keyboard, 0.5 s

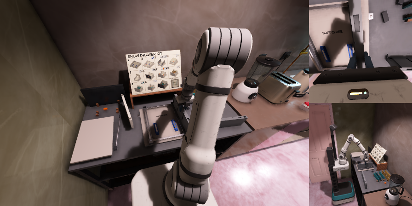R 196 600 521, -1 100 0, 98 0 21, 22. Base. Camera 739, 0 72 70, 100 0 0

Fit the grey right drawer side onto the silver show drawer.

> f9 e1 l1 x22
